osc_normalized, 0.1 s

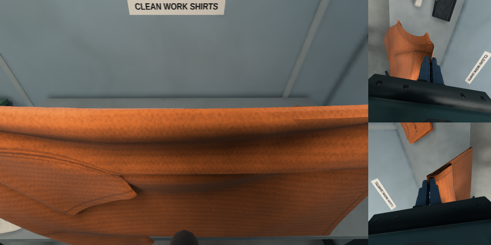R 267 -310 1330, 63 -1 -78, -78 0 -63, 4. L 261 323 1328, 63 0 -78, 78 1 63, 4. Base. Head 0 40. Camera 114 0 1431, 77 0 -64, 0 -100 0

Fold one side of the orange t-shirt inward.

[0.000, 0.000, 0.000, 0.000, 0.000, 0.000, 0.91, 0.000, 0.000, 0.000, 0.000, 0.000, 0.000, 0.99, 0.000, 0.000, 0.000, 0.000, 0.000]
